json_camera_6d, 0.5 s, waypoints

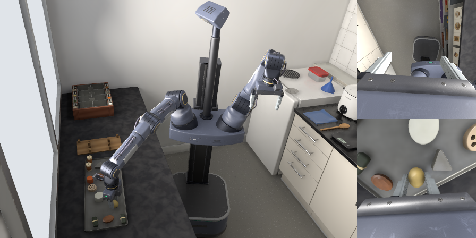R -322 417 1539, -5 83 56, 28 -53 80, 36. L 398 -59 1437, -5 83 56, -100 -5 -1, 110. Base. Camera 1248, 5 -83 -56
{"right": {"position": [-0.322, 0.417, 1.539], "rotation": [-0.959, -0.196, 0.203, 0.278, -0.528, 0.803], "gripper": 0.036}, "left": {"position": [0.398, -0.059, 1.437], "rotation": [-0.022, 0.558, -0.830, -0.999, -0.052, -0.009], "gripper": 0.110}, "base": [0.000, 0.000, 0.000]}

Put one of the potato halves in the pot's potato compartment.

{"right": {"position": [-0.345, 0.338, 1.552], "rotation": [-0.967, -0.180, 0.178, 0.248, -0.533, 0.809], "gripper": 0.035}, "left": {"position": [0.399, -0.059, 1.438], "rotation": [-0.022, 0.557, -0.830, -0.999, -0.053, -0.009], "gripper": 0.110}, "base": [0.000, 0.000, 0.000]}
